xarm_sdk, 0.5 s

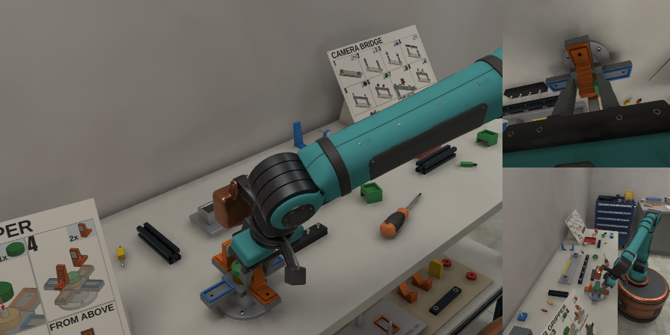R 409 624 93, 43 1 -90, -3 100 0, 33. Camera -116 944 620, 75 -47 -47, -57 -81 -9
arm.set_servo_cartesian([409.4, 623.7, 92.6, 180.0, 25.2, -178.1])
arm.set_gripper_position(256)

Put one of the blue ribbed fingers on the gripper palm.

arm.set_servo_cartesian([406.3, 623.7, 106.1, 179.9, 25.2, -178.1])
